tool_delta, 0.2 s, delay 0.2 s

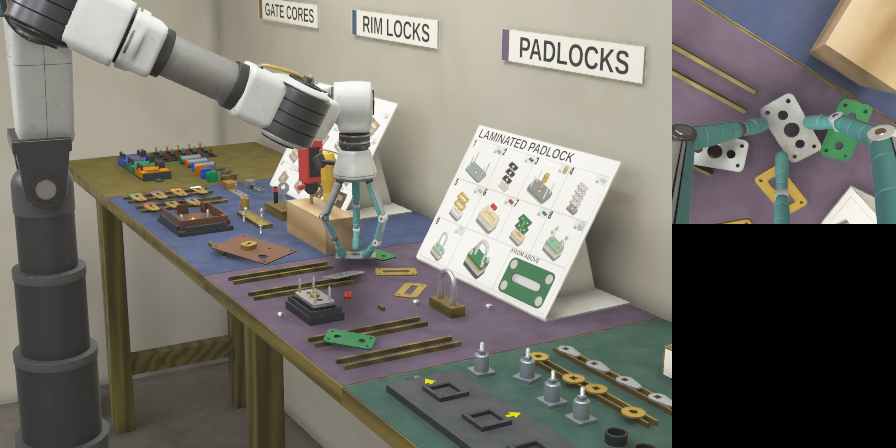R 32 600 1994, 0 100 0, 89 0 45, 42, tips 0 -27 199, 27 15 200, -22 10 198. Base. Camera 628, 0 26 96, 100 1 0

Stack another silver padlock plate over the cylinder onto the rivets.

R440449474500500531485t500502500i492495498m504501499
